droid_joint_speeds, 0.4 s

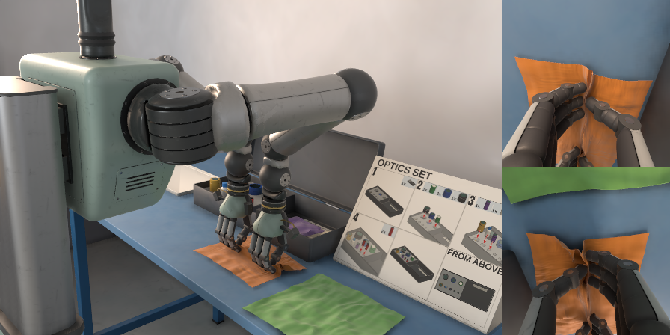R joints 98 17 -125 106 -56 0 0, 449 -82 17, -3 0 -100, -100 8 3, 1, tips 0 -8 142, 23 8 145, 0 11 146, -23 8 145. L joints 93 16 -118 100 -63 0 -12, 464 62 16, -3 0 -100, 100 -8 -3, 0, tips 0 8 142, 23 -9 145, 0 -10 145, -23 -8 145. Torso joints 792. Base. Camera -415 -899 647, 66 69 -30, 72 -69 2

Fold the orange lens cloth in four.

[0.02, 0.00, 0.00, 0.06, -0.01, -0.08, 0.05, 1.00, 0.000, 0.003, -0.002, 0.000, -0.005, -0.002, 0.000, -0.003, -0.001, 0.000, 0.000, 0.000, 0.02, 0.03, 0.01, 0.07, 0.01, -0.08, 0.04, 1.00, 0.000, -0.004, 0.001, 0.000, 0.004, 0.000, 0.000, 0.007, 0.000, 0.000, 0.000, 0.000, 0.000, 0.000, 0.000, 0.000]
